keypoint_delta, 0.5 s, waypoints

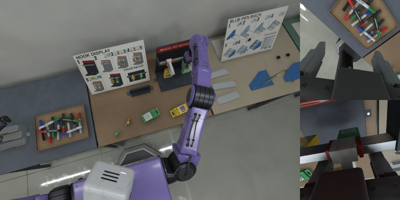R 244 907 516, 0 100 0, 96 0 27, 68. L -618 738 85, 0 100 0, 63 0 77, 94. Base. Camera 1919, 0 95 30, 100 0 0

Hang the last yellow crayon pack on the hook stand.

R496477388520506474509493541 L500500499 B500500500
